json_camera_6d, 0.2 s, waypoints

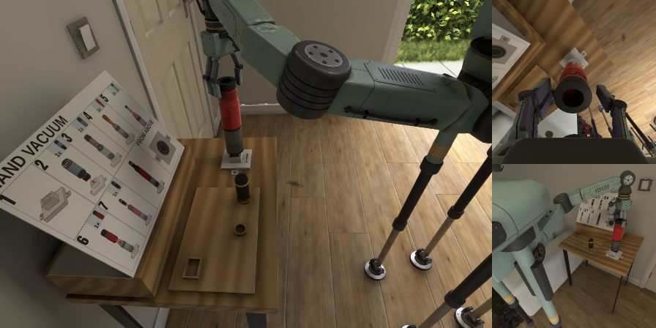R -54 -221 750, 8 74 67, 72 -50 47, 78. Base. Camera 618, -8 -74 -67
{"arm": {"position": [-0.054, -0.221, 0.750], "rotation": [-0.685, -0.448, 0.574, 0.725, -0.502, 0.472], "gripper": 0.078}, "base": [0.000, 0.000, 0.000]}

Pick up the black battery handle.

{"arm": {"position": [-0.056, -0.243, 0.730], "rotation": [-0.691, -0.445, 0.570, 0.719, -0.511, 0.472], "gripper": 0.078}, "base": [0.000, 0.000, 0.000]}
